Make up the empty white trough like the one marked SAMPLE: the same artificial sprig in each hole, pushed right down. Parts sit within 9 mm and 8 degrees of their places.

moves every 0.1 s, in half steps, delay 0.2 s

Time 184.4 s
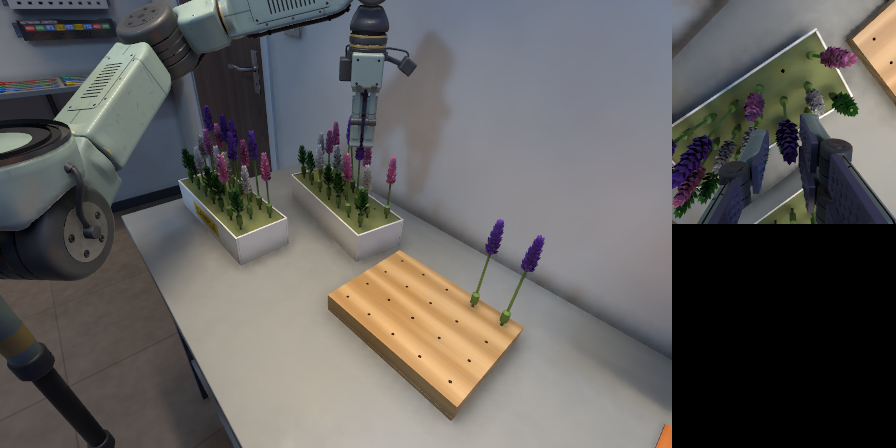C534 R514557410500600499498499400023e427519408

R503444495502498500500
R512444486
R524456465500494500500
R539472445500492500500
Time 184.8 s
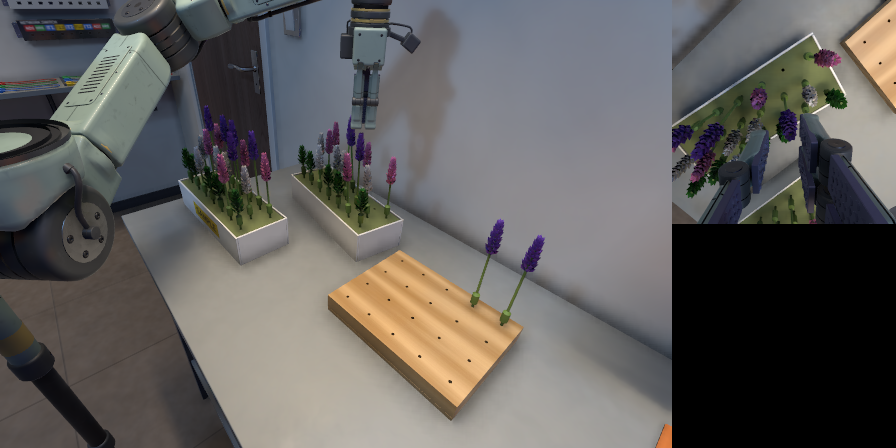C534 R515546410500600500499500400023e429515406

R550488426500490500503
R560500414500488500503
R564508410500486500500
R564514412500484500500e572514482
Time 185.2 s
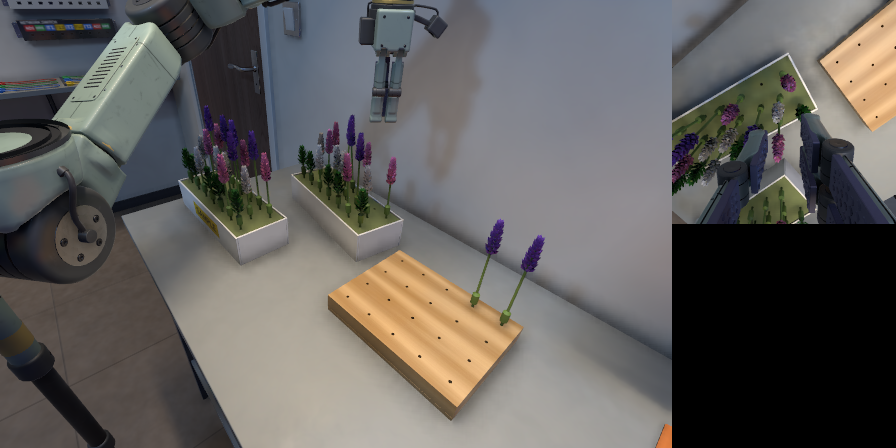C534 R523541398500600500505500400026e437511402

R562518412500484500500e574522483
R562520414500484500500
R562520412500484498500
R562520410500484498500
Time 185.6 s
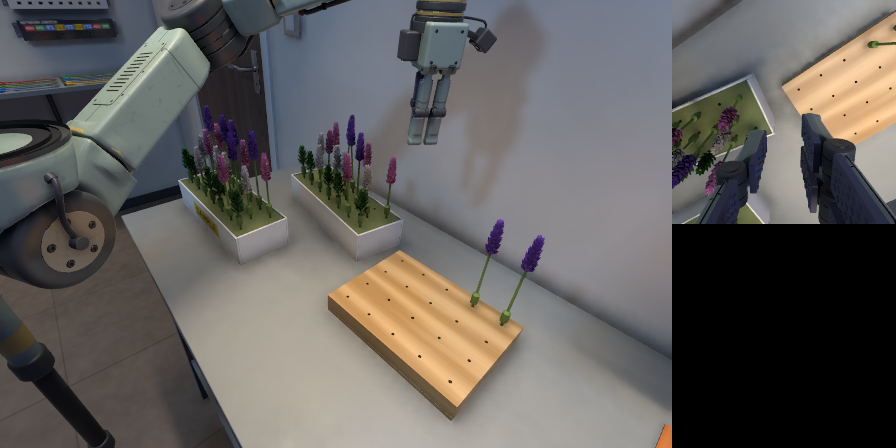C534 R536544380499600500516500401026e451512398

R560520414500486498500
R562520414500486500500
R557520419500488500500
R549518431500492498500
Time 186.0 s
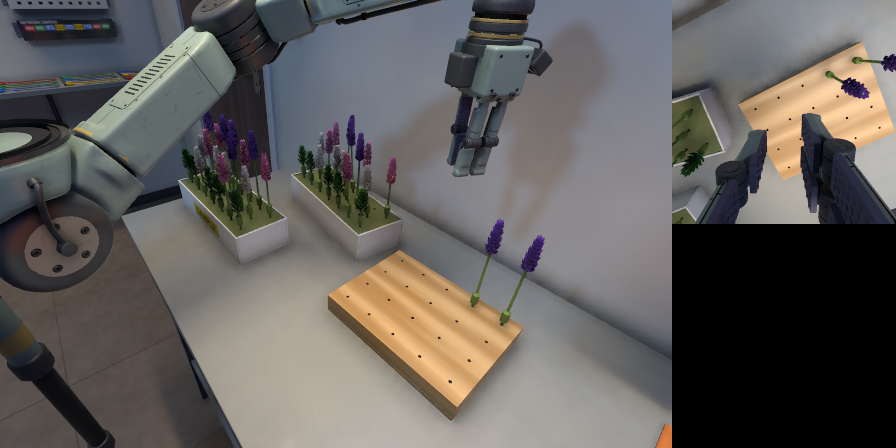C534 R549548361500600500527500404026e465512390

R538514449500494498500
R525508467
R513504482
R505502491
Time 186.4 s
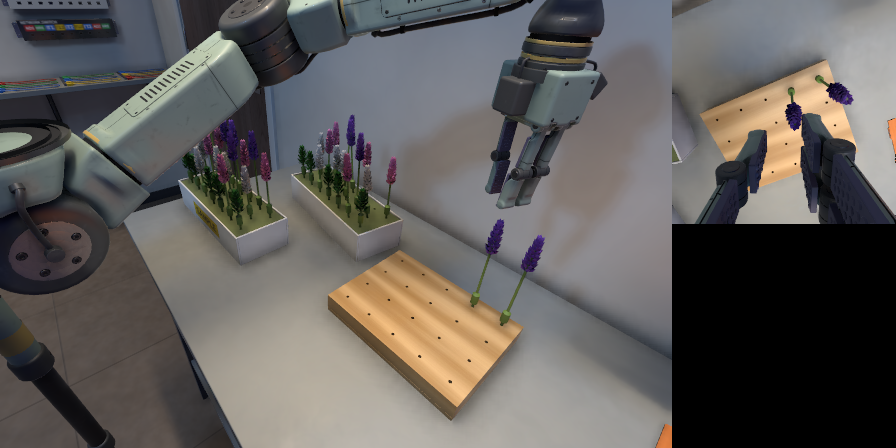C534 R559552348499600500533501405026e477513380

hold
R500500502
hold
R500506500
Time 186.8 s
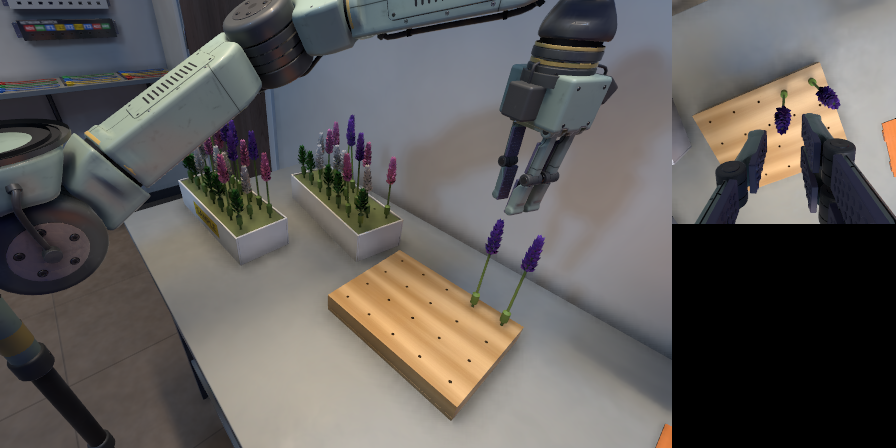C534 R560552347500600500533500405026e479514378

R500516500
R500532500
R500552500
R500556500
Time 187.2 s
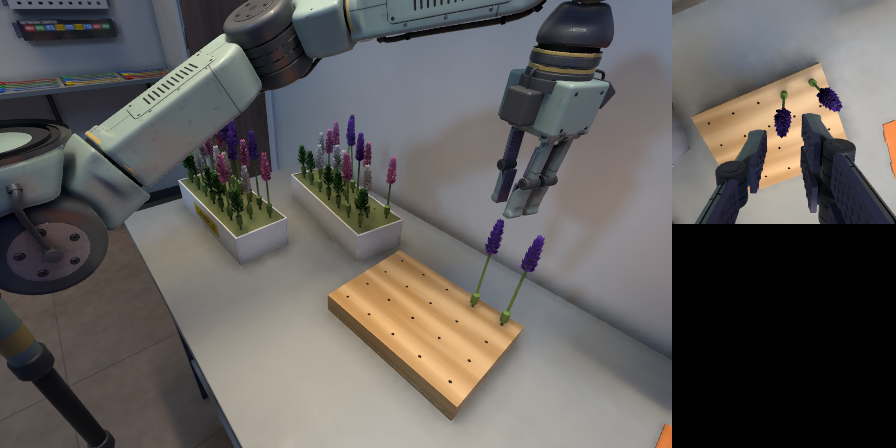C534 R560554347500600500533500405026e479514379

R498546500
R500524500
hold
hold
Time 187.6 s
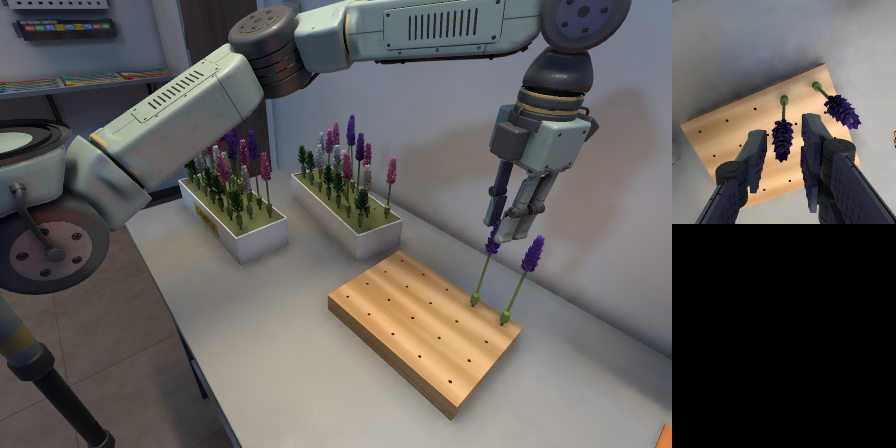C534 R560564347500600500533500405026e479518382

R500500498500500500485
hold
hold
hold
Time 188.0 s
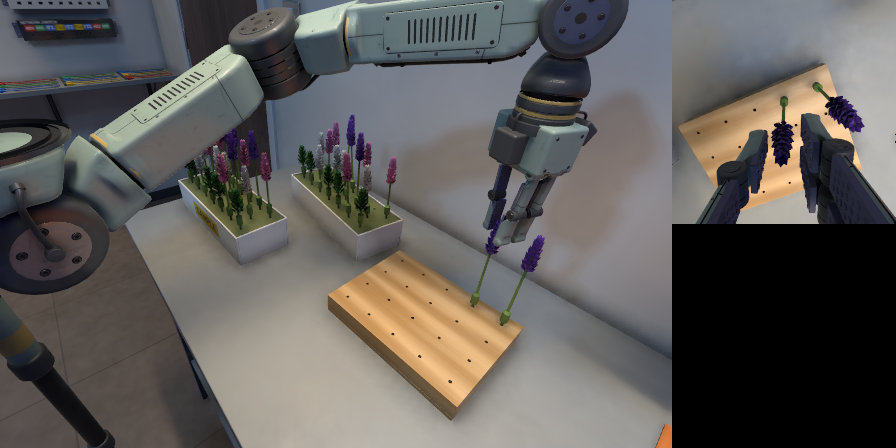C534 R560565347500600500533500405022e479519382

hold
hold
hold
hold
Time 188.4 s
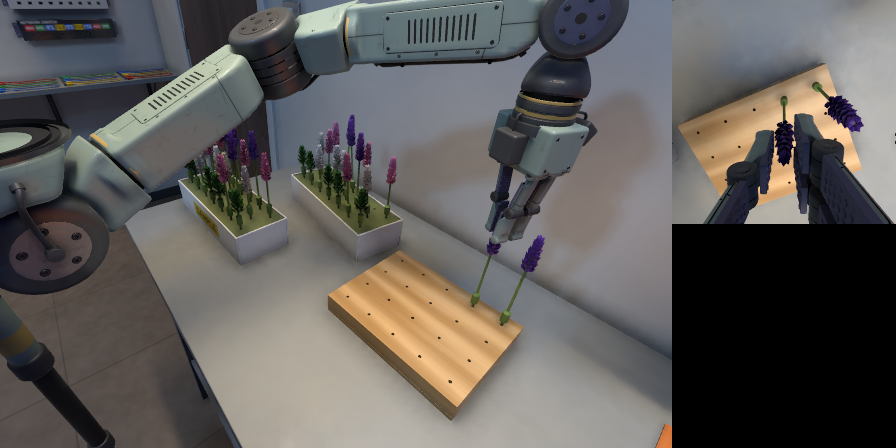C534 R560565347500600500533500405014e479519382

R500486502
R500472502
R500456500
R498446502
R494438513
